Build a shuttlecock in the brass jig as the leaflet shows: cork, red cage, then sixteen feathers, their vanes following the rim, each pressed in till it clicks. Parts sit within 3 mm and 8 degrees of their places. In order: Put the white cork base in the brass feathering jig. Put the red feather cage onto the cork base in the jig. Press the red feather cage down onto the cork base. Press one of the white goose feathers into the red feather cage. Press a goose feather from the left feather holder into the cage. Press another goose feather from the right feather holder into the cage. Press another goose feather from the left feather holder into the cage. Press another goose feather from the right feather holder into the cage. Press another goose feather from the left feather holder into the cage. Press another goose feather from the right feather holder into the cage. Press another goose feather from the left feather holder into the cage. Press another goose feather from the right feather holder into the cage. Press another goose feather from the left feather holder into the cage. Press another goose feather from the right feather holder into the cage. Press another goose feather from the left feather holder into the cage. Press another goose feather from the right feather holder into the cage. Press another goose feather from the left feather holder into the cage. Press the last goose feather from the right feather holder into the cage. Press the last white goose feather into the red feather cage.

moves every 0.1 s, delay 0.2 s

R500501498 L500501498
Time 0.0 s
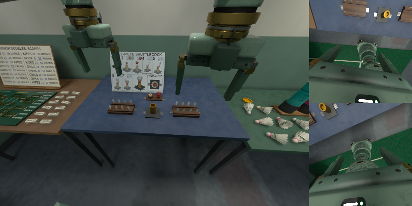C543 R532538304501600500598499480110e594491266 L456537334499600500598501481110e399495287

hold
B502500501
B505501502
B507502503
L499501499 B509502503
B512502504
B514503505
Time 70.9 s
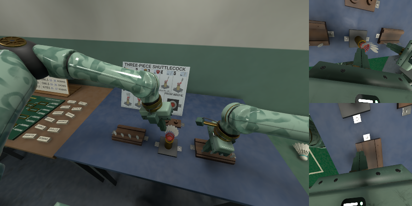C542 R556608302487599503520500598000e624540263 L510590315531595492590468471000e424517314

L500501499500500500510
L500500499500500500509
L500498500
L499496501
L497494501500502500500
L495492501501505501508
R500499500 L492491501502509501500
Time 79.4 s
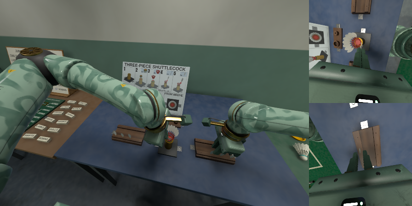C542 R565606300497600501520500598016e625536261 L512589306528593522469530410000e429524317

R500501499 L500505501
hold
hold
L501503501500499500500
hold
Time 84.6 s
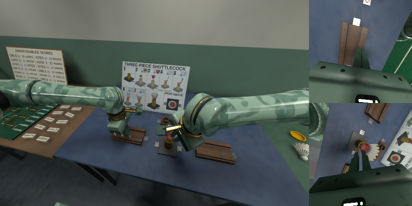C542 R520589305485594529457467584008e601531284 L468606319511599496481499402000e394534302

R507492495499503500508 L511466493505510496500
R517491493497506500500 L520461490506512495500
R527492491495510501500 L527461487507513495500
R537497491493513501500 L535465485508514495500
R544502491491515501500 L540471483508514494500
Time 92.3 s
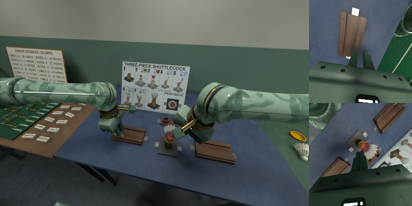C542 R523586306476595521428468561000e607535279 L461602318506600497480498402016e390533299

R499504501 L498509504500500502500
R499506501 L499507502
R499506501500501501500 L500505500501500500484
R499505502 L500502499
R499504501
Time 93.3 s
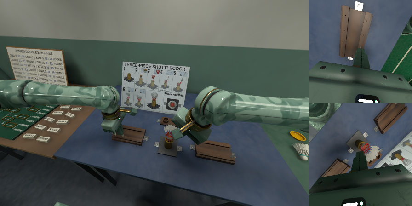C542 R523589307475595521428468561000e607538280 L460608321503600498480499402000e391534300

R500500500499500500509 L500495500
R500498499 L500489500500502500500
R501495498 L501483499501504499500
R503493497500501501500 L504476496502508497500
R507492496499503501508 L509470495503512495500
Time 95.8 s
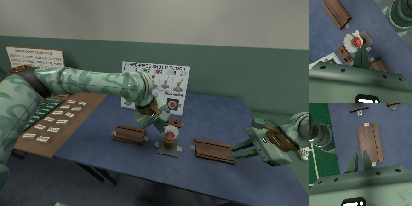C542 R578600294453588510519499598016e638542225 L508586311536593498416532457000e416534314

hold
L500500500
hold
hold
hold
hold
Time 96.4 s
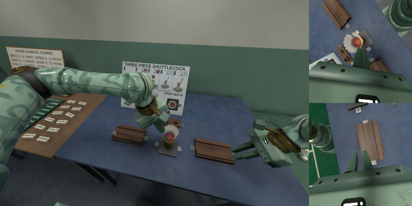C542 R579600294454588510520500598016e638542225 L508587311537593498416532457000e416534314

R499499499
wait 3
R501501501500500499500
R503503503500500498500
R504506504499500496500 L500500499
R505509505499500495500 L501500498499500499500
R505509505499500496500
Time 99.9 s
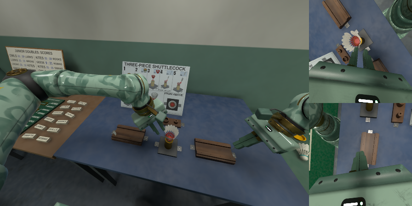C542 R573586296454589499483492598000e636538236 L504586311539592497419532450016e408534311

R474486502504482502500 L461501505490483500500
R474488502504481502500 L460504505490484500500
R473489503504481503500 L461507506491484500500
R473489504504482503500 L462509506491483500500
R473491504503482503500 L462511505490483500500
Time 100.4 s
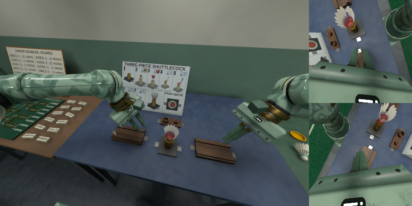C542 R559578297453587489451484586000e631537250 L484587314541591493438522424016e389536299

R473493504504482502500 L463512506490484501500
R472495504504482502500 L464514506490484501500
R472496505504481503500 L465517506491484500500
R472498505504481503500e479499527 L469518505492485500500
R472500505504482503500 L474517504493488500500
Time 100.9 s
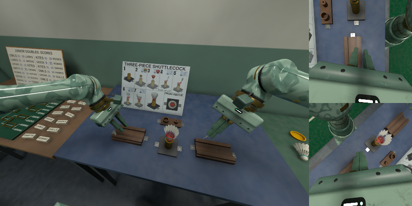C542 R545574300454586479426476563000e622538265 L464593317543590490465507407016e377539284

R473503506504483502500 L482513503496492501500
R475506507504484502500 L490508502498496501500
R478510507503487502500 L496504500
R482514507502491502500
R487514505501496501500
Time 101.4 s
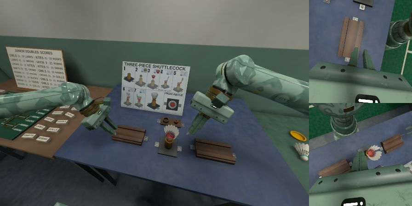C542 R530576303459586470411470534000e610540278 L454600318545589489480498402016e374540279

R492513503
R496511502
R497509502
R498506501501500500500
R499503500
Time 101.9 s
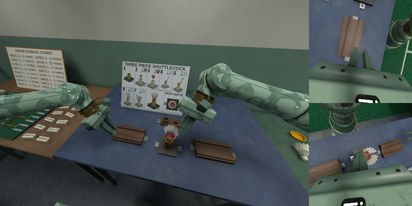C542 R525583305460586469410468529000e605544281 L454600318544589489480498402016e374540279

hold
hold
hold
R500500500
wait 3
R500500499 L499501501
R500500499500499499500 L499503503501500501500
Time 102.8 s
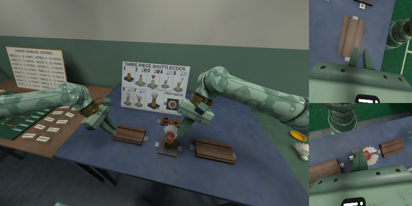C542 R525584306460586469410468529000e605545281 L454600318544589489480498402016e374540279

R501501499 L498506506501500502500
R501501499500499499500 L497509507501500503500
R500501499 L497510506501500503500
R499501499 L498509504
R499503500 L499507502
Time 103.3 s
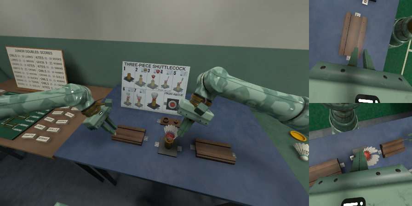C542 R525585305461587469409469528000e605545281 L453604321541591490480499402016e375541281

R499505500 L500505500500500500484
R499506501
R498506501500501501500
R498505501
R499504501
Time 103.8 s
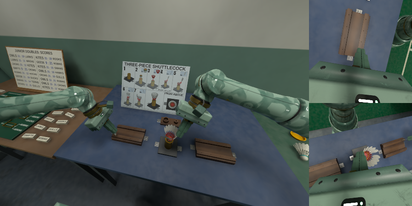C542 R524588306461587469409469528000e604547281 L452607322541591491480499402000e375542281

L500499500
L500497500
L500492500
L500489500e500493500
L500489500
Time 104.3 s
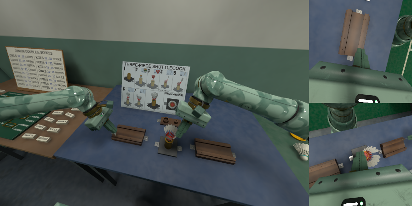C542 R524588306460586469409469528000e604547281 L452605322541591491480499402000e375541281

L500492500
L500496499
L500498500
hold
hold
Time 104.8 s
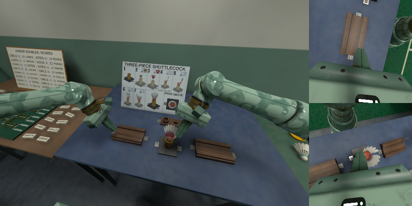C542 R524588306460586469409469528000e604548281 L453602322541591491480499402000e375539281

R500502499500500500510 L500496499500502500500
R500501499500500500509 L501491499500505499500
R500498499 L504482498501510497500
R501495499 L507476497501514496500
R503492498501500499500 L512474495501517496500
R506489497502500497522 L517474495501518495500
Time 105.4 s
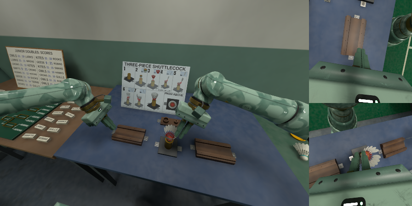C542 R524588306460586469409469528008e604547281 L454596321542590487470500405000e376538282

R514485496504500494500 L520476495502518495500
R524483494506500491500 L523478494502518494500
R534485493509500488500 L525481494501518494500
R542489493511500486500 L526483494501518495500
R546494493511500485500 L527486495501519495500
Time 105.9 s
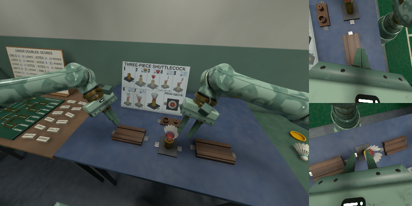C542 R532581304469592476407476526030e610538277 L464584319545586475441507419000e382536291

R547497493511500485500 L528487495501519495500
R546500494510500486500 L529489494501518494500
R542501495509500487500 L529491494502518494500e526497521
R533502496506500491500 L529493495502518494500
R522502497503500495500 L530494495502518495500
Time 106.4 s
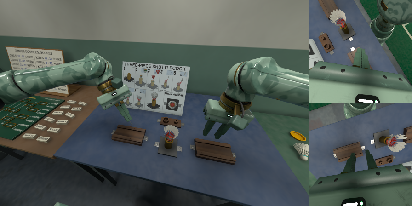C542 R555579301494600495403495524030e622531265 L478577316542582462419516444000e394535302

R511501498 L531496495501518495500
R504500499 L530499495501518495500
L529502496501517494500
L529504496502517494500
L527509496502514495500
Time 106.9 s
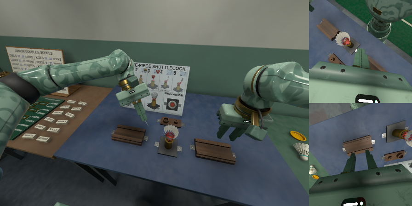C542 R564580300500600500403500524030e624531262 L495575314535580451407525474000e411537312

L524513496501510497500
L517514497500505498500
L510513498500502499500
L506512499
L504510498
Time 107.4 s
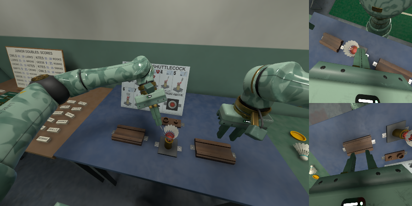C542 R564580300500600500403500524030e624531262 L506581313530578445405531493000e423542316

L502507499
L501504499
hold
hold
L500500500
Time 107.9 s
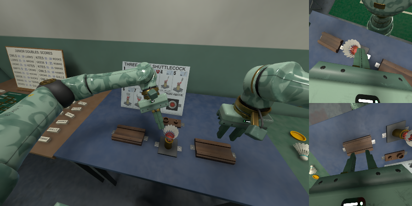C542 R564580300500600500403500524030e624531262 L508585312530578445405531493000e424544316

hold
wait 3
L501500499501499500500
L501500498
L501501498500499500500e499497500
L501503499
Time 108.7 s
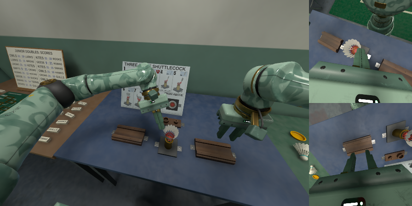C542 R564580300500600500403500524030e624531262 L509586312530579446405531493000e424545316

L501504499
L501506499
L502506499500501500500
L502506499
L502505499500501500500
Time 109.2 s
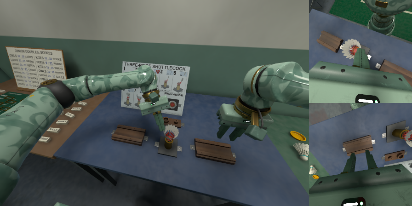C542 R564580300500600500403500524030e624531262 L509588312530579446405531493000e425545316

hold
hold
hold
L500502499501500500510
L500501499501500500509
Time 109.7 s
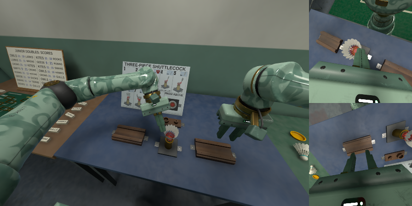C542 R564580300500600500403500524030e624531262 L510589312530578446405532494000e426546316

L500498500500500500500
L498495500
L496492500501500501500
L494489501503500502522
L488485502507500504500
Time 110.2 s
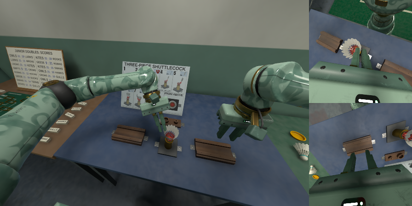C542 R564580300500600500403500524030e624531262 L509588312529579446405531494008e425545316

L480483503511500505500
R500499499 L472485504514500507500
L467488505516500509500
L465492506517500510500
L464496506517500509500
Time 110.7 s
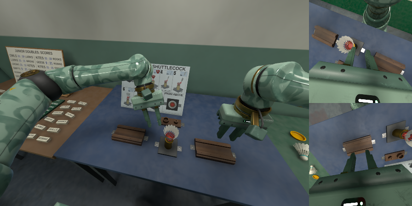C542 R564580300500600500403500524030e625531262 L498580314520591464402521499030e417534314

L463498507516500509500
L463499507516500510500
L464500506515500509500
L467501506512500507500
L475501505508500505500
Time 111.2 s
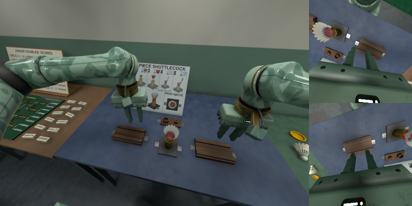C542 R564580300500600500403500524030e624531261 L478579317505600493400505503030e404527308

L483501503504501503500
L491501501
hold
hold
hold
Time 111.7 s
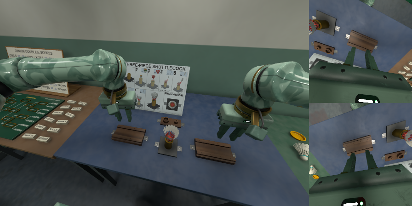C542 R564580300500600500403500524030e624531261 L470580319500600500400500504030e399527305

hold
hold
hold
hold
hold
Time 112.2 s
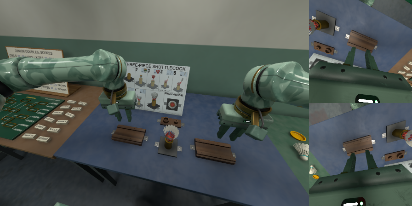C542 R564580300500600500403500524030e624531262 L470580319500600500400500504030e399527305

hold
hold
